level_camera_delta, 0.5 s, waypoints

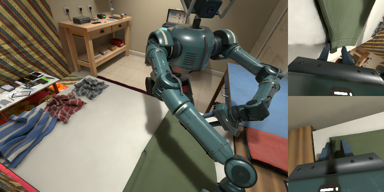R 193 483 20, -29 74 -60, -90 0 44, 37. L 320 479 432, -58 74 34, -64 -67 37, 37. Base. Camera 1275, 4 62 78, 100 -7 0

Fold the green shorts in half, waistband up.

R505438508508511488514 L543449485490493480514 B500500500
